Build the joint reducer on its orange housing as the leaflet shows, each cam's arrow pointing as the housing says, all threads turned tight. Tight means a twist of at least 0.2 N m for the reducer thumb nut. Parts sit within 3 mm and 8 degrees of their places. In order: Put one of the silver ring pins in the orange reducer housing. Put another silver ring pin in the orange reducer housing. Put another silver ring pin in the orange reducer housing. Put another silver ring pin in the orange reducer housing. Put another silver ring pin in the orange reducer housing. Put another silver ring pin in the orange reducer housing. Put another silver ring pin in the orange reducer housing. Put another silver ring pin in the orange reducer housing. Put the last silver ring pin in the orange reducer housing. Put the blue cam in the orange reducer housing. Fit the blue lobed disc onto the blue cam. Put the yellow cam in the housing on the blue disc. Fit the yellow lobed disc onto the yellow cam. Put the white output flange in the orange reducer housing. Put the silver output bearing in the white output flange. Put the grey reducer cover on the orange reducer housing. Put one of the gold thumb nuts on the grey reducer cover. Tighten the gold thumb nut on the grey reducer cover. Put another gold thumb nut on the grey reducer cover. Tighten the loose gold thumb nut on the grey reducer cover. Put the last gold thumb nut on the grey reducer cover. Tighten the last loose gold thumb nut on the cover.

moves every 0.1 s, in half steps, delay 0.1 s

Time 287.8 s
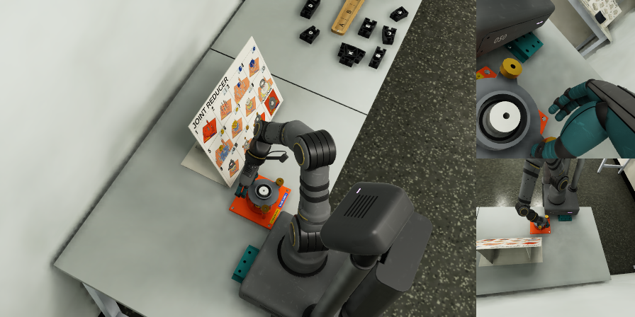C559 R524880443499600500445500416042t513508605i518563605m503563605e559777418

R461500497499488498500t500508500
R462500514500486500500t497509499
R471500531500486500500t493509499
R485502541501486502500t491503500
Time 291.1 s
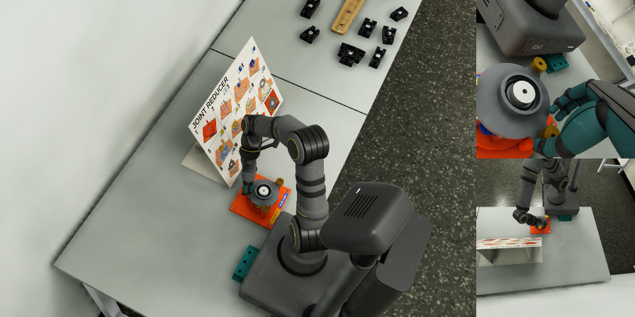C559 R526880447500600500483500402036t512514605i518563605m503563605e556780424

R480498461t500505499
R465500475t499506499
R455500491t497506499
R454500512t494504499
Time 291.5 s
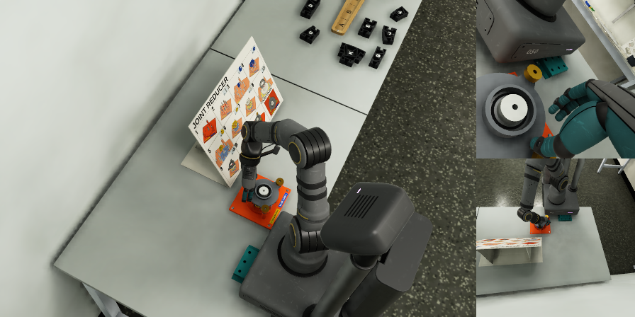C559 R525880441500600500482500402036t517515604i518563605m503563605e556778421

R462500531t493500500
R480502541t493497500
R499502547t495494501
R520502539t497493501
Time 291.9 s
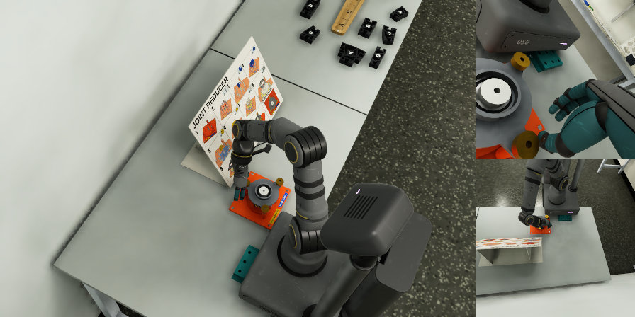C559 R519880443500600500483500402028t512523603i518563605m503563605e554780423

R534500528t500494501
R542500508t501495501
R542500490t503497501
R532500470t503499500
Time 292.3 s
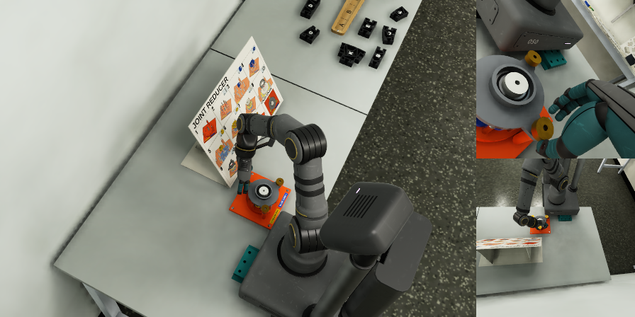C559 R522880448500600500483500402035t508515604i518563605m503563605e555781425

R518500460t503501500
R496498457t502502500
R478498462t501504500
R462500474t500504500
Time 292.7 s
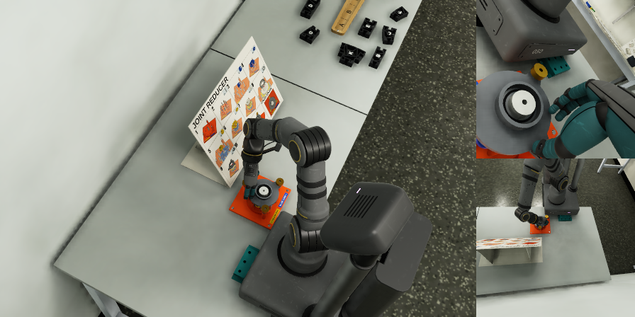C559 R527880443500600500483500402038t513512605i518563605m503563605e557779422

R453500492t498505499
R453500513t495503499
R460500531t492502499
R475502544t490497500
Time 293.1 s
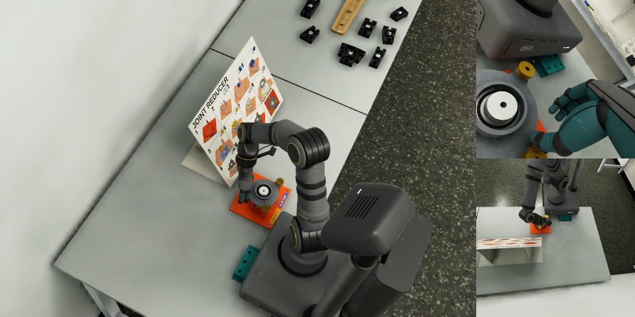C559 R522880440500600500482500402030t521520604i518563605m503563605e555779421

R498502550t492493501
R521502541t496493501
R537500528t498494501
R542500508t500496501
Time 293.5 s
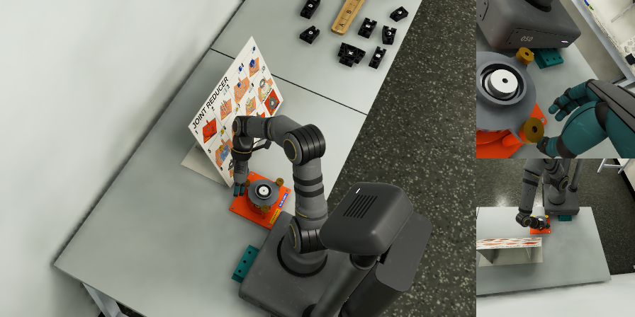C559 R519880446500600500483500402032t510519604i518563605m503563605e554782425

R542498490t502497501
R530500471
R518500460t503502500
R496500457t503504499
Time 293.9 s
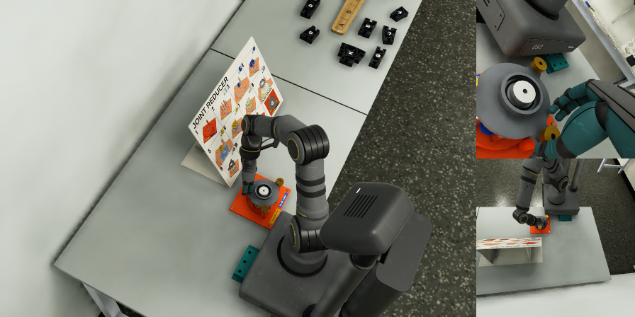C559 R526880447500600500483500402038t509513605i518563605m503563605e557780424

R478498462t502505499
R462500474t501505499
R453500492
R454500512t495504500
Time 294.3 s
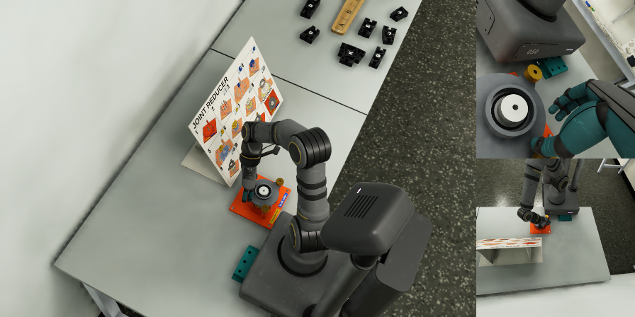C559 R525880441500600500482500402036t518514604i518563605m503563605e556778421

R462500531t493500500
R480502544t492497500
R498502550t493493501
R522502543t496492501
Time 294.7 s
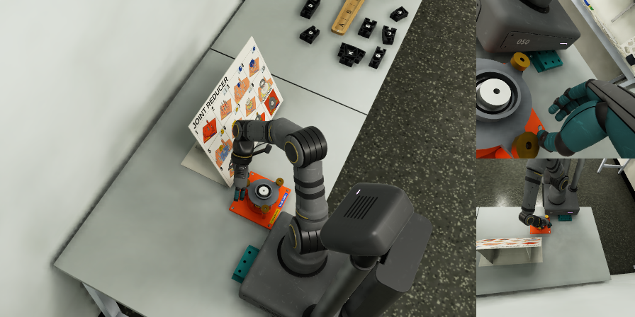C559 R519880443500600500483500402027t513523603i518563605m503563605e554780423

R534500532t499492501
R531498522
R520496517t502498500
R509496513t503501500
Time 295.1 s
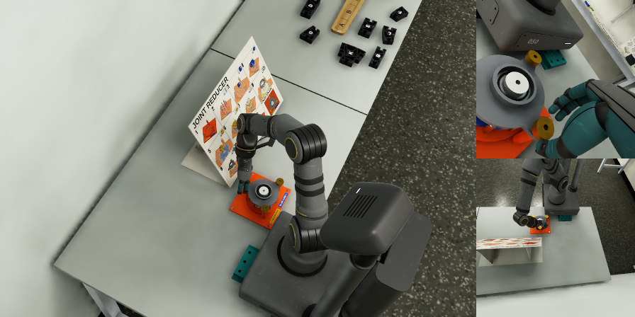C559 R522880448500600499483499402035t509515604i518563605m503563605e555782426

Rt503502500
hold
hold
hold
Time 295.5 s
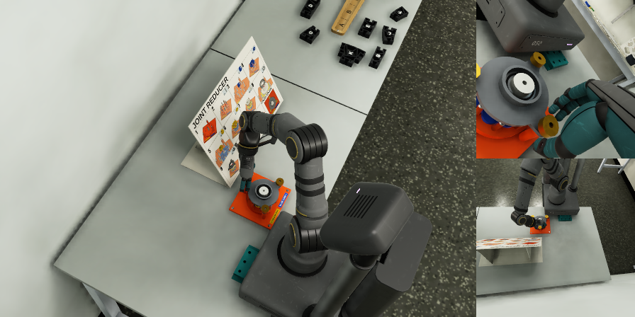C559 R524880450500600500483500402035t512515604i518563605m503563605e556782426

R511502486
R521502471
R523502457
R514500453
R495500455
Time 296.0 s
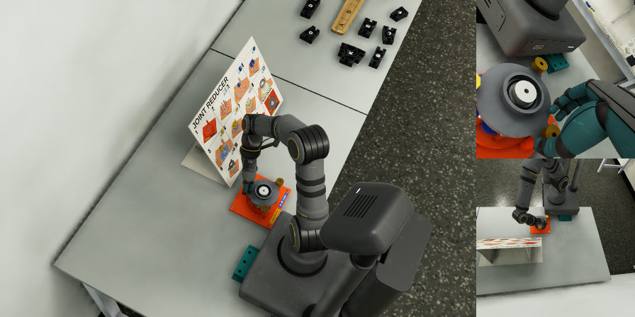C559 R527880447500600500483500402035t512515604i518563605m503563605e557780424

R477500460
R463500476t500502500
R453500492t498502500
R454500515t495502500
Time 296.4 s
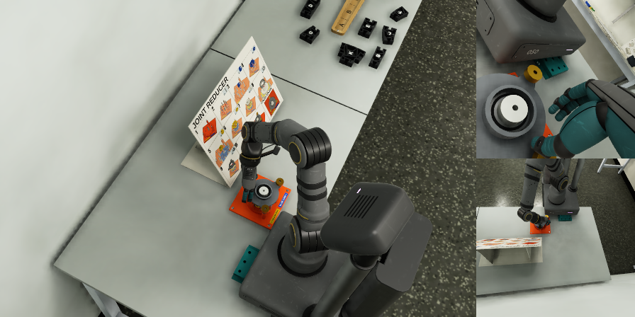C559 R525880440500600500482500402035t517515605i518563605m503563605e556778421

R462500531t493499500
R480502544t492496500
R498502550t493492500
R522502543t496492500
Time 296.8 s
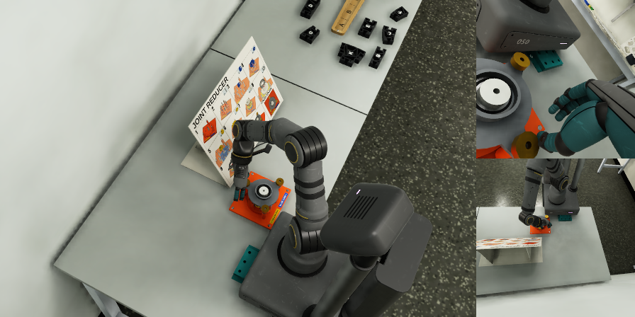C559 R519880443500600500483500402028t512522604i518563605m503563605e554780423

R537500528t499494500
R544500507t501496501
R541498488t503500501
R530500471t504502500
